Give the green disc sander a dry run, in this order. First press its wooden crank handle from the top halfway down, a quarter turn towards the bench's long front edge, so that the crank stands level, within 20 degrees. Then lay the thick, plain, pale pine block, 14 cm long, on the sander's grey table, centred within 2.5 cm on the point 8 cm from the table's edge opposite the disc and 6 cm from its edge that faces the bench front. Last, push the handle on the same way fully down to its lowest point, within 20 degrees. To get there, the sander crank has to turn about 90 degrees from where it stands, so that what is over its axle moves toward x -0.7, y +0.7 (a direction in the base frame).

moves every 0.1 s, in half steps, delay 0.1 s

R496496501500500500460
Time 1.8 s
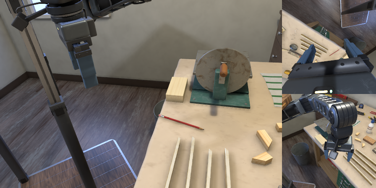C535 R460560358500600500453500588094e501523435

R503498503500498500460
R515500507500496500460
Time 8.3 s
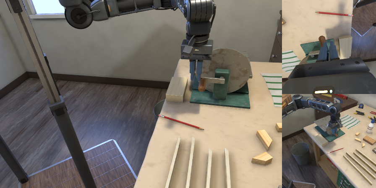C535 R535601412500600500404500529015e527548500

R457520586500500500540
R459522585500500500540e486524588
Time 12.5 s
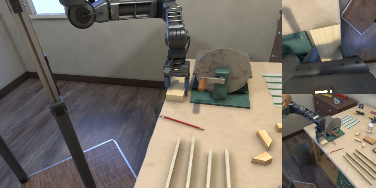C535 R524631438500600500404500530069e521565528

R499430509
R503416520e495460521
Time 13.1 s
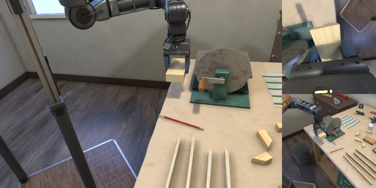C535 R525610445500600500405500530069e520553535

R502470518
hold
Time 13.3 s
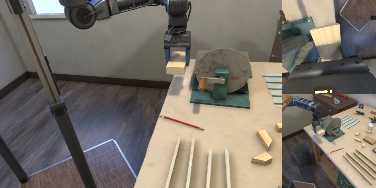C535 R526605448500600500405500530069e518550538

R499492503
hold
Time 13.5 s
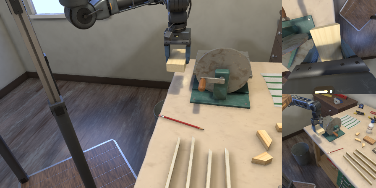C535 R526603449500600500404500530069e518549539

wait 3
R499498498
hold
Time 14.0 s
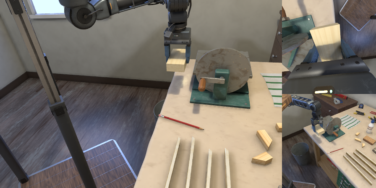C535 R526603450500600500404500530069e517549539

hold
R497496499
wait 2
R505496507
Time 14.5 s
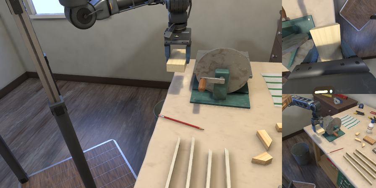C535 R526603449500600500405500530069e518550539

R513496519
R528496537
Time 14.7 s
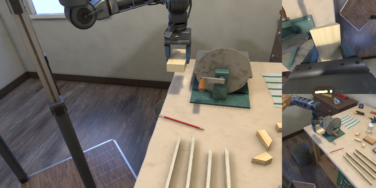C535 R527603450500600500405500530069e517550539

R545494552
R562494558
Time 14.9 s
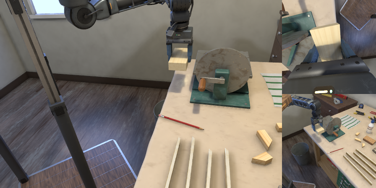C535 R530603453500600500405500530069e516550542

R573494554
R587496545
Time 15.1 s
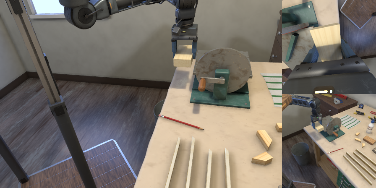C535 R536603459500600500405500530069e514550546

R591496535
R589498521
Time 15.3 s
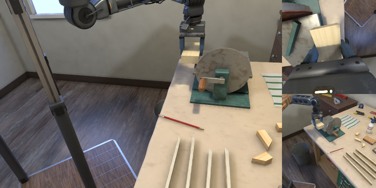C535 R546603464500600500405500530069e513550548

R578502510
R554512502
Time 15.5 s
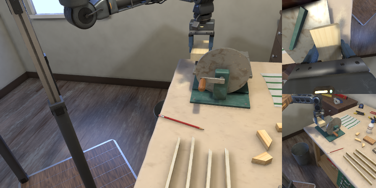C535 R556603467500600500404500530069e514550547

R528522500
R510520498
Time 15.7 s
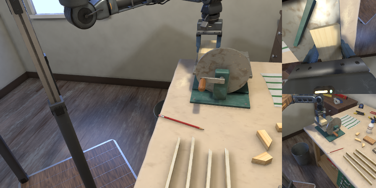C535 R562605468500600500404500530069e515551544

R501516497500500500519
hold
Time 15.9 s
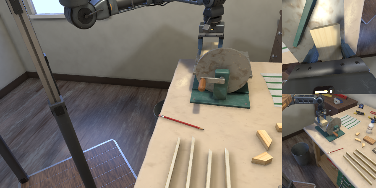C535 R564608468500600500404500530069e515552544

R497500499
hold
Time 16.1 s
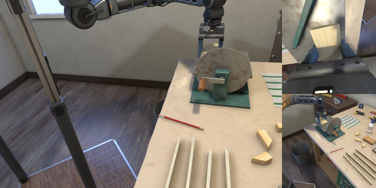C535 R564609468500600500404500530069e515553544

hold
hold
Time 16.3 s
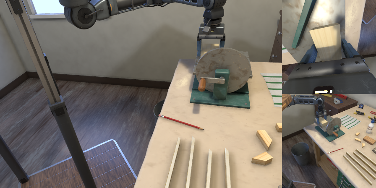C535 R564609468500600500404500530085e515553544

hold
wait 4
R498496501
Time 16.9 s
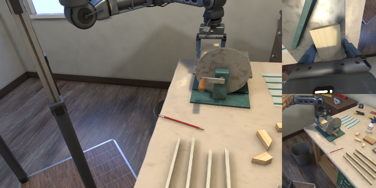C535 R564609468500600500404500530088e515553544

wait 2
R497496499
R497494499
R497482499
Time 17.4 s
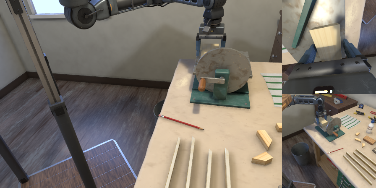C535 R564609468500600500404500530088e515553544

R497466499500500500460
R495440493500500500460
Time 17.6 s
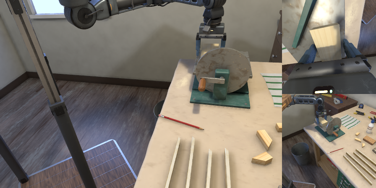C535 R564608468500600500404500530088e515552544

R490418484500500500460e504464488
R480410458500500500460
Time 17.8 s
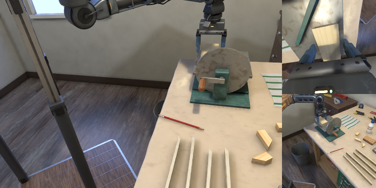C535 R564602467500600500404500530087e515549543

R471420434500498500460
R465428417500500500460
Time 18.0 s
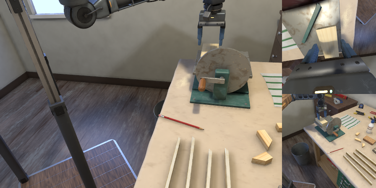C535 R562593463500600500404500529069e516545541

R461438410500500500460
R458452403500500500460
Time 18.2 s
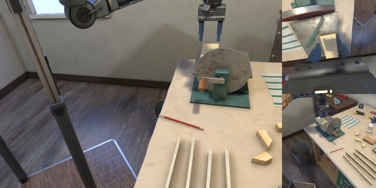C535 R558585455500600500404500529051e518540535

R458466398500500500460
R461482395500500500467
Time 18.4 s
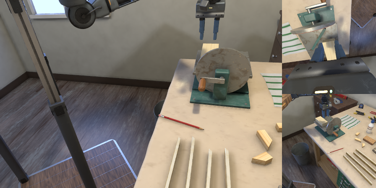C535 R554580445500600500404500529033e521536527

R461494395
R459504394
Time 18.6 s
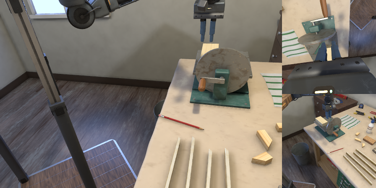C535 R550578433500600500404500529015e523534518

R460516397
R467542410
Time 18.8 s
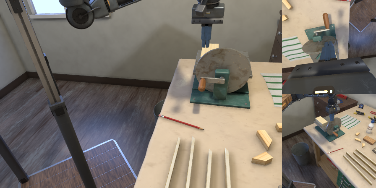C535 R546579422500600500404500529000e524534508

R473568427
R484582457
